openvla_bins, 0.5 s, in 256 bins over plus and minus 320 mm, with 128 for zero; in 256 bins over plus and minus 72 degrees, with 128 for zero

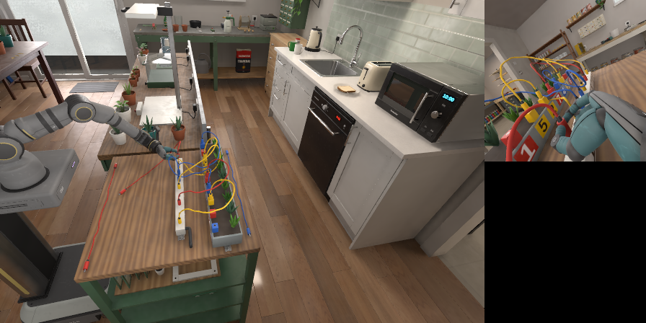R -305 -28 1153, 94 18 30, 13 63 -76, 2, tips 16 28 90, 16 47 92, 6 37 53. Base. Camera 1595, 6 -78 -63

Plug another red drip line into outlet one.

128 128 128 128 128 128 0 128 128 128 128 128 128 128 128 128 128 128 128
